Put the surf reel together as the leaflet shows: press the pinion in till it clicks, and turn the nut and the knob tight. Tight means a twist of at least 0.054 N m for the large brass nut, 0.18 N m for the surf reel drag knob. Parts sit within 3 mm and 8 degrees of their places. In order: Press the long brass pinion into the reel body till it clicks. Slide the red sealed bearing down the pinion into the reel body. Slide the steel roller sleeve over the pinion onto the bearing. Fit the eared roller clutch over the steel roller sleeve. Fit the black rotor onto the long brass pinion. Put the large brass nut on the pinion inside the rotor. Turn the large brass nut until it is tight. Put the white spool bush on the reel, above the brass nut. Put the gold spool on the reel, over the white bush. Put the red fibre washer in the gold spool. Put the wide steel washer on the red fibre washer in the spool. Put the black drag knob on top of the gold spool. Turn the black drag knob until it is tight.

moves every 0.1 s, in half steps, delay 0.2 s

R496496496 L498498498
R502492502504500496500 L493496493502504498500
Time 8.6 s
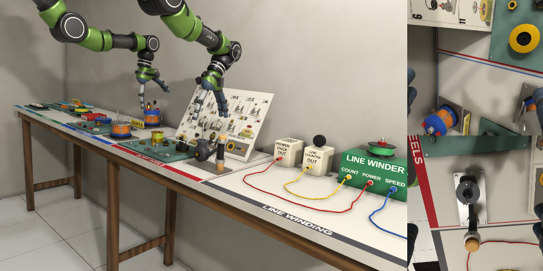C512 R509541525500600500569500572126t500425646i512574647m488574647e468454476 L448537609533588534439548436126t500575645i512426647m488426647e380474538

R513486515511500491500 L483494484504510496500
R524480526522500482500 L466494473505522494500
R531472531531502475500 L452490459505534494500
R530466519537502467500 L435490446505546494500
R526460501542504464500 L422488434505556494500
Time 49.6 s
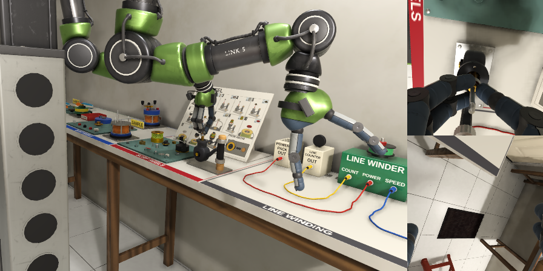C512 R563539385552582476581444486126t500425646i512574647m488574647e466498418 L505555527500600500566500575001t500509645i512491643m488492645e409498494

hold
Lt500499499i500500501m500499501
L498528502t500498499m500498501
L498532502t500497498i500499502m500497501
L498538502t500496498i500498503m500496502
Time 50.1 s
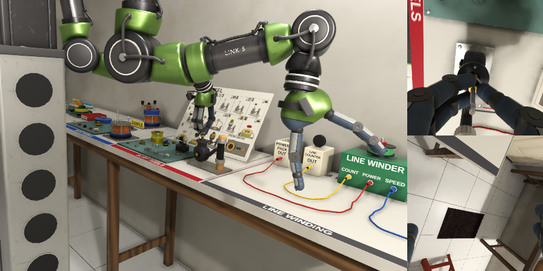C512 R563539384553582476581443486126t500425646i512574647m488574647e466498418 L505555527500600500566500575000t500510646i512492646m488493646e409498494

L498544502t500496498i500498504m500496503
L498546502t500496499i500498504m500495504
L498548502
L496550500
L496550500
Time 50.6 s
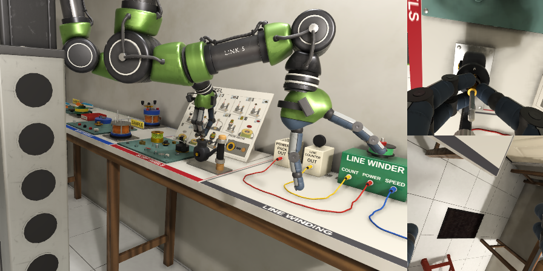C512 R563539384553581476581443486126t500425646i512574647m488574647e466498418 L505557527500600500566500575000t500509645i512492647m488492646e410498494

L496548500
hold
L496540500
Lt500501501i500500499m500499500
hold
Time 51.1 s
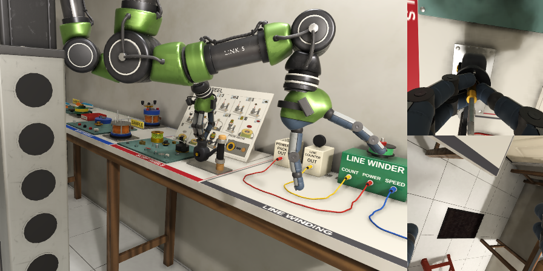C512 R563539384553581476581443486126t500425646i512574647m488574647e466498418 L505560527500600500566500575000t500509645i512492647m488492647e410498494

Lt500502501
L496536500t500503502m500500501
L496528500t500505503i500502501m500501502
L496518500t500507504i500503502m500501503
L496508500
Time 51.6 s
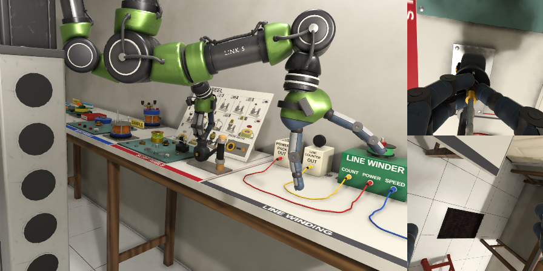C512 R563539384553582476581443486126t500425646i512574647m488574647e466498418 L505560527501600501566499575000t500508644i512491646m488491646e410498494

L496498500
L498490500t500500499i500499499m500499499
L498482500t500498498m500498498
L498482500i500498498m500498497
Lt500499500i500498498m500499499
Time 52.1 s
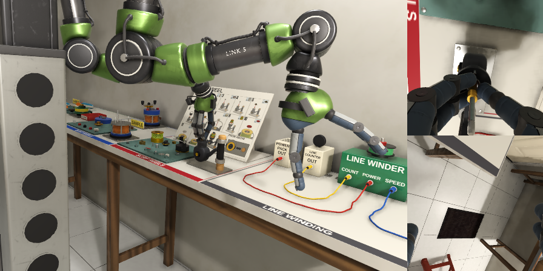C512 R563539385552582475581444486126t500425646i512574647m488574647e466498418 L505560527500600500566500575001t500511647i512493647m488493648e409498494

Li500499499m500500501
Li500501500
Li500501501
Lt500499500i500501501
Lt500508503i500491504m500491503
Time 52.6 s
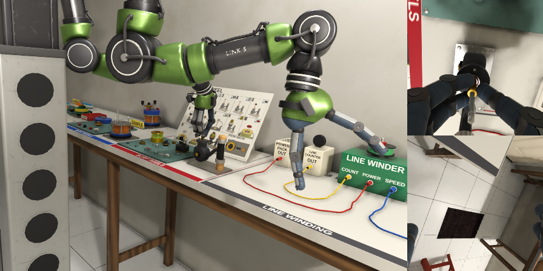C512 R563539385552582475581444486126t500425646i512574647m488574647e466498418 L505557527500600500566500575002t500510646i512491645m488491646e409498494

Lt500530506i500470507m500470506
Lt500549503i500452503m500451503
Lt500552497i500448497m500448497
Lt500538494i500461494m500461494
hold
Lt500508497
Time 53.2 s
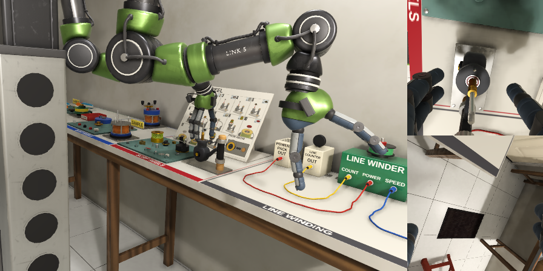C512 R563539385552582475581444486126t500425646i512574647m488574647e466498418 L505557527500600500566500575073t500546652i512456652m488456653e409498494

hold
L496500502t500497500i500504500m500503500
L487500511500496500500t500488500i500512500m500512500
L474500522500492500500
L454498538500488498500t500490499i500510499m500510499
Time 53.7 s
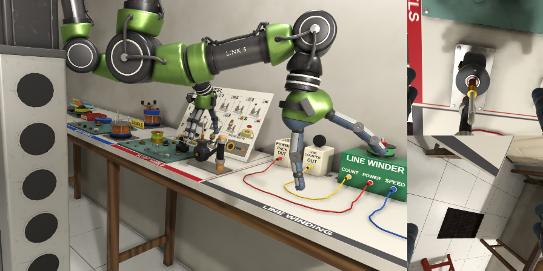C512 R563539385552582475581444486126t500425646i512574647m488574647e466498418 L505557527500600500566500575126t500574646i512427647m488427647e409498494

L439498550500484498500t500490499i500510499m500510499
L424500563500480500500t500489500i500511500m500511500
L414500574500476500500t500488500i500512500m500512500
L408500580500474500500t500488500i500512500m500512500
L406498583502472500500t500488500i500512500m500512500
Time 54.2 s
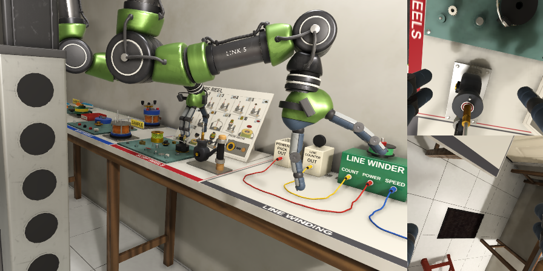C512 R563539385552582475581444486126t500425646i512574647m488574647e466498418 L495557535501600500559500581093t500556645i512446647m488446647e403499493

L404500581502472502500t500488500i500512500m500512500
L404500581502472502500t500488500i500512500m500512500
L406504581500472500500t500488500i500512500m500512500
L410510578502474500500t500488500i500512500m500512500
L421526567502478500500t500488500i500512500m500512500
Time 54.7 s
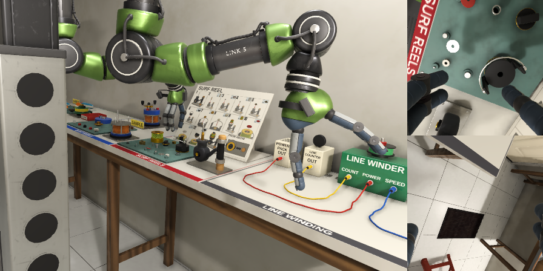C512 R563539385552582475581444486126t500425646i512574647m488574647e466498418 L477557552500600500543500590060t500539646i512462647m488462647e395499491

L435544554502482502500t500495499i500504499m500503499
L456560536502488500500t500482494i500514496m500514496
L474566522t500497500i500502500m500503500
L487560509t500486495i500511497m500512497
L494544501500498500500t500504503i500499502m500499502
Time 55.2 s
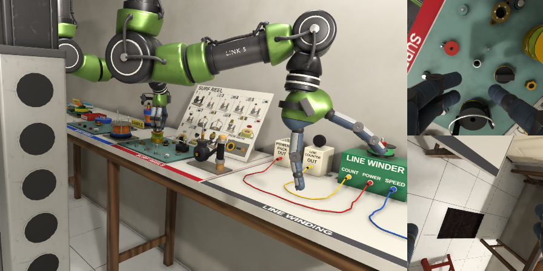C512 R563539385552582475581444486126t500425646i512574647m488574647e466498418 L460564568500600500526500597025t500521644i512479646m488478646e394499489

L498526498t500493498i500506499m500506499
Lt500507503i500496502m500496502
hold
hold
hold
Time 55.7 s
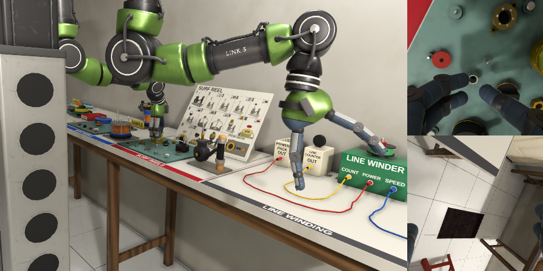C512 R563539385552582475581444486126t500425646i512574647m488574647e466498418 L458574569500600500524500597011t500513643i512485645m488485645e396499490

L498510500
L498520500
L498528500
L498530498
L498526498
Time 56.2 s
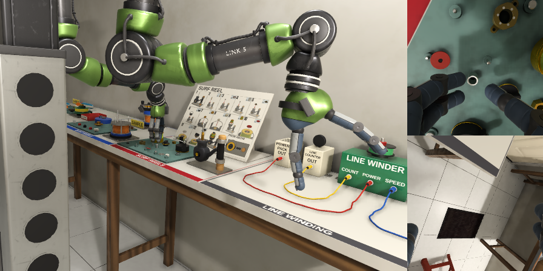C512 R563539385552582475581444486126t500425646i512574647m488574647e466498418 L458575569500600500524500597021t500520645i512481647m488481647e396499491

L498522498
L498514500
hold
hold
hold
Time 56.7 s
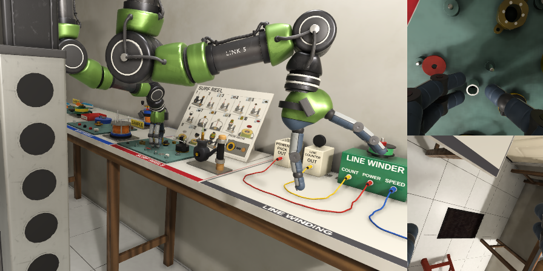C512 R563539385552582475581444486126t500425646i512574647m488574647e466498418 L458581569500600500524500597021t500520645i512481647m488481647e397499492

Lt500496500i500504500m500504500
Lt500495500i500505500m500505500
Lt500495500i500505500m500505500
Lt500495500i500505500m500505500
Lt500495500i500505500m500505500
Lt500495500i500505500m500505500
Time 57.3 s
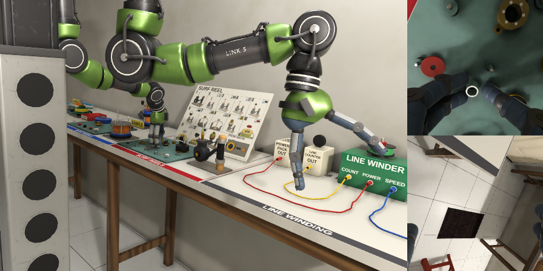C512 R563539385552582475581444486126t500425646i512574647m488574647e466498418 L458581569500600500524500597013t500515645i512485647m488485647e397499492

Lt500499500i500505500m500505500
Lt500498499i500501499m500502499
Lt500495497i500503498m500504498
Lt500492497i500503498m500504498
Li500504498
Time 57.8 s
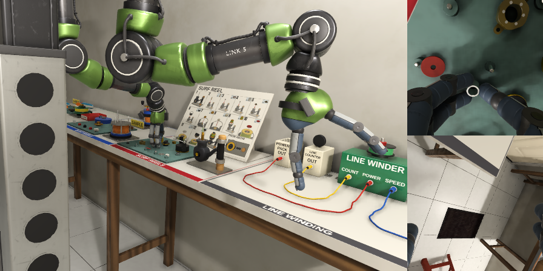C512 R563539385552582475581444486126t500425646i512574647m488574647e466498418 L458581569500600500524500597005t500513646i512490647m488490647e397499492

L498496498t500494498m500505498
L498490498t500495498i500505498
L498484498
L498480500
L500482500
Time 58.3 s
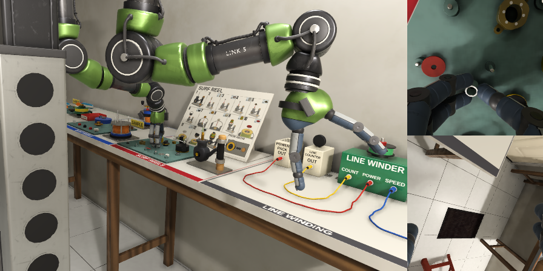C512 R563539385552582475581444486126t500425646i512574647m488574647e466498418 L458580569500600500524500597003t500510645i512490646m488490647e397499492

L500484500
hold
L498494500
hold
hold
